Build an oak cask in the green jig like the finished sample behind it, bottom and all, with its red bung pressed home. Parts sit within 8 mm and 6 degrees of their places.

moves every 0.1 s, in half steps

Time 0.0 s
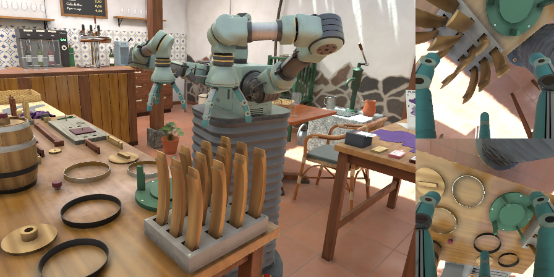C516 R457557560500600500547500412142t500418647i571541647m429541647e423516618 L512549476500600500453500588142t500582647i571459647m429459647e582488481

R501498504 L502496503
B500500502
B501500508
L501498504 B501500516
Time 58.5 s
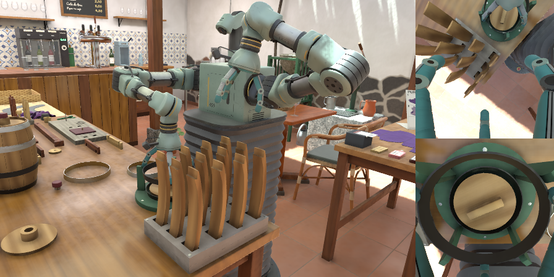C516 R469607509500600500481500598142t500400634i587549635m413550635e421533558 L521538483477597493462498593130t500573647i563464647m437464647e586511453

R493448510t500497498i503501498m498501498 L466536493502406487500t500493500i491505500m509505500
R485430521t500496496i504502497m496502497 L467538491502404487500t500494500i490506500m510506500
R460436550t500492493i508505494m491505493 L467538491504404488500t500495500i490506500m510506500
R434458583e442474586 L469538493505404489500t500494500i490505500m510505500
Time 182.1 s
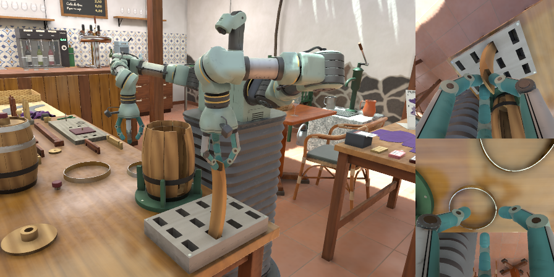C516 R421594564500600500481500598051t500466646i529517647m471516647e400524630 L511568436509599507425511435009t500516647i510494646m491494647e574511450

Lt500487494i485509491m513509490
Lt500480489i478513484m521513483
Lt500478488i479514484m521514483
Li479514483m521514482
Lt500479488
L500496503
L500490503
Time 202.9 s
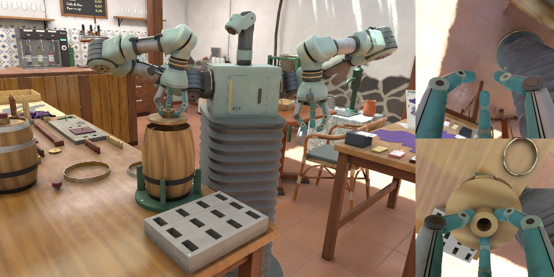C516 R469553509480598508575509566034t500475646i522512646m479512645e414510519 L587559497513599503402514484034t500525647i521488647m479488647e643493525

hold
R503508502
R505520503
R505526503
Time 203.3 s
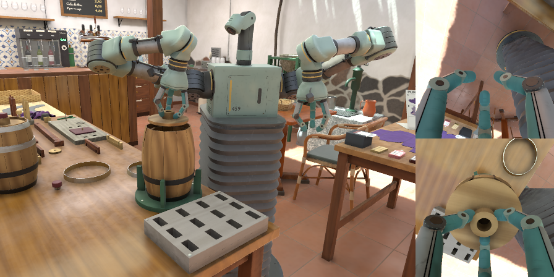C516 R469555509481598509575509566034t500475646i522512646m479512645e414511518 L587559497513599503402514484034t500525647i521488647m479488647e643493525

R505528503
R503526502
R502526504
R500524503
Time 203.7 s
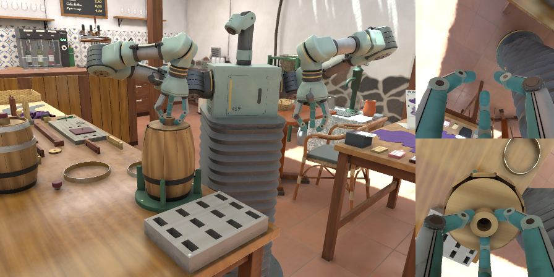C516 R470560509481598509575509566034t500475646i522512646m479512645e413514517 L587559497513599503402514484034t500525647i521488647m479488647e643493525

R502524504
R502516504
hold
hold
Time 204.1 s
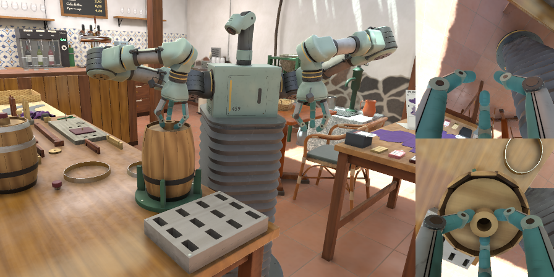C516 R470563509481598509575509566034t500474646i522512646m479512645e413515517 L587559497513599503402514484034t500525647i521488647m479488647e643493525

Rm522486488
hold
hold
R500496503
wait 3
R503498502t500513495i485490493m513491494 L502478504
R503494502t500502499i497498499m502498499 L502462504
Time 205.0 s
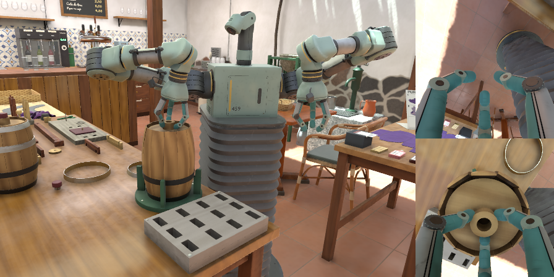C516 R470563509481598509575509566034t500474646i522512646m479512645e413515517 L587558497514599503402514484034t500525647i521488647m479488647e643492525

R500478503t500499500i501501500m499501500 L500462503
R500460503t500498500i502501500m498501500
R499448502t500497500i503501500m498502500
R502448501t500494500i506503500m495503500
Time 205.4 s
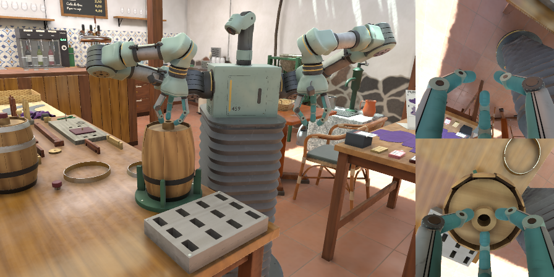C516 R469558509481598508575509566040t500472646i525513646m476514646e413513518 L587554497513599503402514484034t500525647i521488647m479488647e642490527

R500464503t500493500i506504500m494504501
Ri505504500m494503501
hold
hold
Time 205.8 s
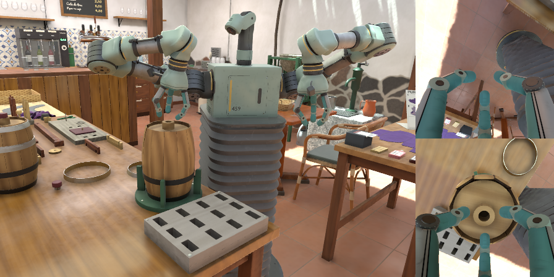C516 R469554509481598509575509566054t500465646i531518647m470517647e414511518 L587554497513599503402514484034t500525647i521488647m479488647e642490527

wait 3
L503498502
hold
hold
B500500497
L502498504 B499501486
L502498504 B497503471
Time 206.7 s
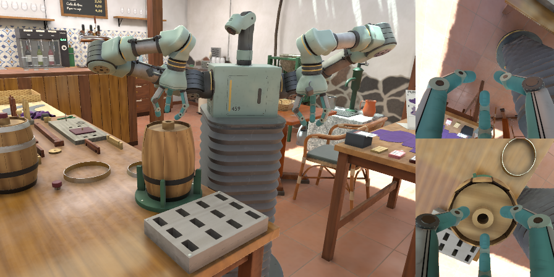C516 R467554511481598509576509564055t500465646i531518647m470518647e413511520 L585554496513599503402514486034t500525647i521488647m479488647e641490525

B495504457
B494505445
R501498505 B493506436
B493507429
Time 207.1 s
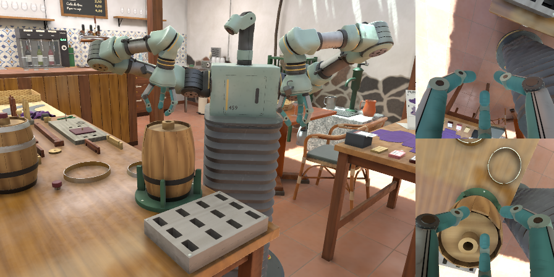C516 R457554527483598512586509550055t500465646i531518647m470518647e406511543 L571554493514599500401514503034t500525647i521488647m479488647e632490513

B493508427
B493508427
B493507431
B494506438
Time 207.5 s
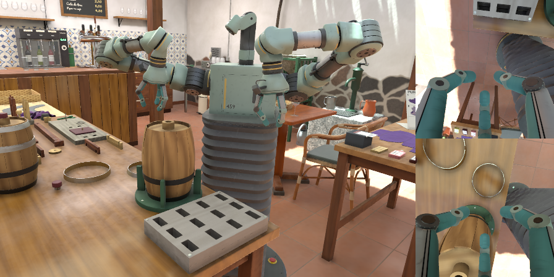C516 R449554548486598516595509531055t500465646i531518647m470518647e402511575 L553554491514599497404514524034t500525647i521488647m479488647e617490498

B495505449
B496503462
B497502476
B499501489
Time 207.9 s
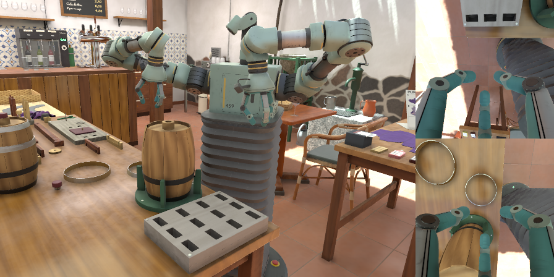C516 R447554559488598517597509521055t500465646i531518647m470518647e403511594 L544554491513599496407514533034t500525647i521488647m479488647e607490491

B502500490
B505498479
B507497463
B509496450
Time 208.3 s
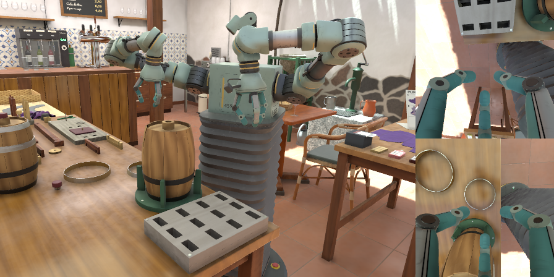C516 R444554563488598518598509515055t500465646i531518647m470518647e402511601 L538554490513599495409513539034t500525647i521488647m479488647e599490485

B512496440
B513495432
B514495427
B514495426
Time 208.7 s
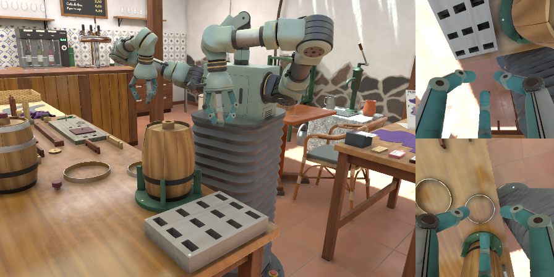C516 R435554582493598520599509493055t500465646i531518647m470518647e402511625 L509554489512599493420514558034t500525647i521488647m479488647e573490473

B514495429
B513495434
B511496443
B508497454
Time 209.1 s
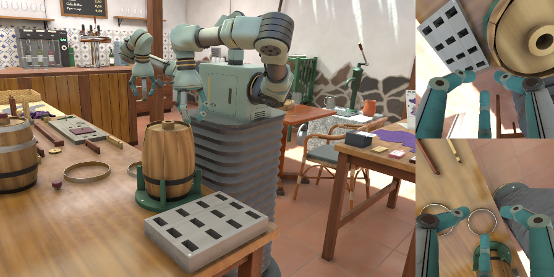C516 R430554596496598521597509477055t500465646i531518647m470518647e407511647 L489554493510599491431514571034t500525647i521488647m479488647e545490465

B506498467
B504499482
hold
hold
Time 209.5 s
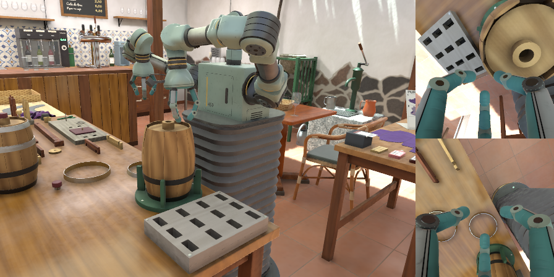C516 R430554602497598521595509471055t500465646i531518647m470518647e409511655 L482554495510599490435514575034t500525647i521488647m479488647e535490464

hold
hold
hold
E502500
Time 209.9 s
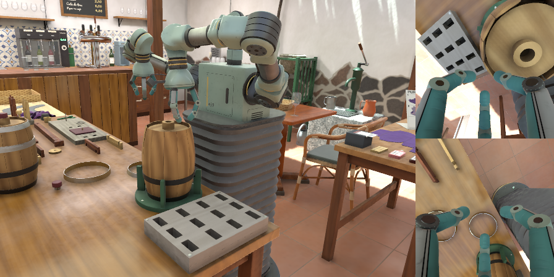C516 R430554602497598521595509471055t500465646i531518647m470518647e409511654 L482554495510599490435514575034t500525647i521488647m479488647e535490464

E516500
E543500
E578500
E609500
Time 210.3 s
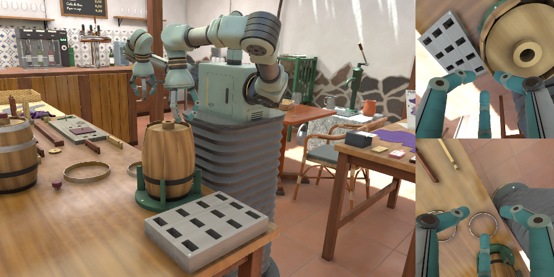C516 R430554602497598521595509471055t500465646i531518647m470518647e409511654 L482554495510599490435514575034t500525647i521488647m479488647e535490464

E631500
E641500
E637500
E619500
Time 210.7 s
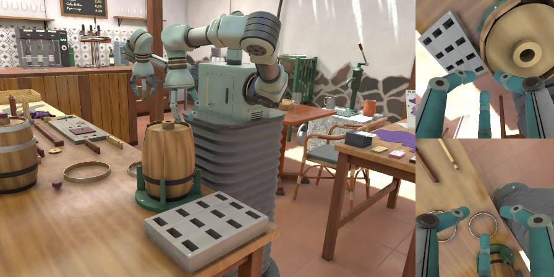C516 R430554602497598521595509471055t500465646i531518647m470518647e409511654 L482554495510599490435514575034t500525647i521488647m479488647e535490464

E589500
hold
hold
hold
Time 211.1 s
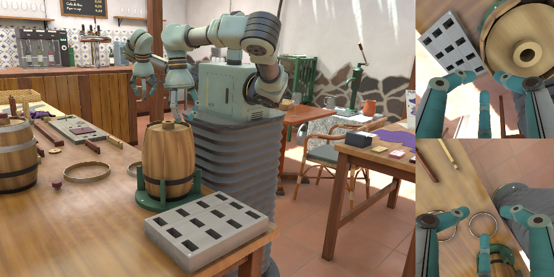C516 R430554602497598521595509471055t500465646i531518647m470518647e409511654 L482554495510599490435514575034t500525647i521488647m479488647e535490464

hold
hold
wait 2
R481520479497500500500t500494500i505503500m495503500 L515498486500470500500
R456544455496500499500t500486500i512507500m488507500 L524498473498440499500
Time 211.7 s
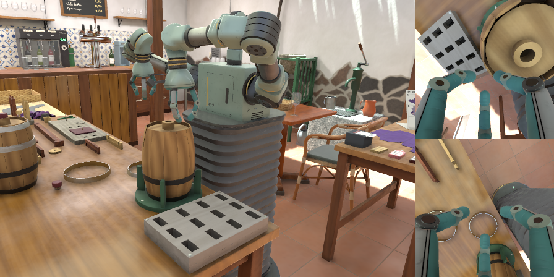C516 R429555601497598520595509471057t500463646i532518647m469518647e409511654 L482554495510599490433514573034t500525647i521488647m479488647e536490463

R429570431491500499500t500479500i518510500m481511500 L533498460498414499500
R417584417490502500500t500475500i522513500m477513500 L535498457498404496500
R408592411488502499500t500475501i524514500m476514500 L538500456498402496500
R407594410487502501500t500475500i524514499m476514499 L539500459498402496500
